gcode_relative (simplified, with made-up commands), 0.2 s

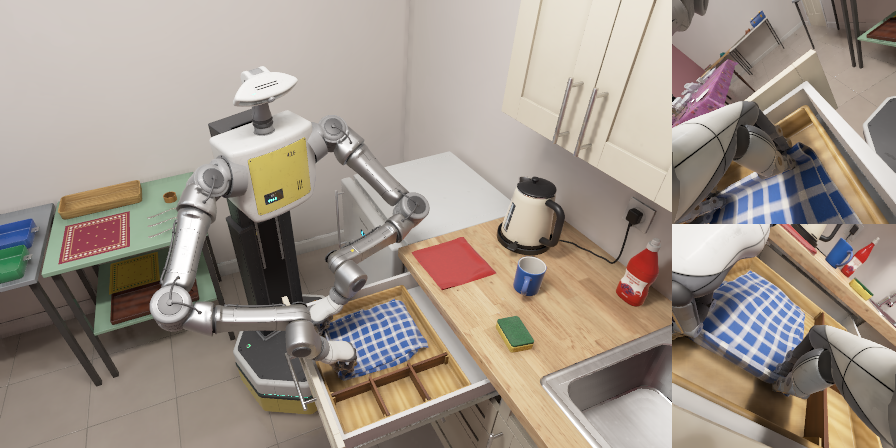R 599 -157 794, 0 0 -100, 35 94 0, 0, tips 17 41 136, 26 54 135, 6 54 135, -11 47 60. L 445 -117 794, 0 0 -100, 26 96 0, 0, tips 17 -39 135, 26 -54 136, 9 -53 136, -11 -46 60. Base. Camera 1255 -618 1955, -64 47 -61, 62 78 -6

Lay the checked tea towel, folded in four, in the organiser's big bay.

T1 G91 G1 X0.2 Y0.2 Z0.4
T1 M100 (thumb) -1.4 -9.5 3.6
T1 M100 (index) 1.5 7.8 2.7
T1 M100 (middle) 0.9 7.6 2.9
T1 M100 (ring) 0.0 -1.0 1.5
T2 G91 G1 X0.2 Y0.7 Z0.3 A0.6 B-0.2 C-0.1 S0.0
T2 M100 (thumb) -1.5 9.0 2.6
T2 M100 (index) 2.1 -7.9 3.0
T2 M100 (middle) 1.6 -8.3 2.2
T2 M100 (ring) 0.0 0.5 1.5
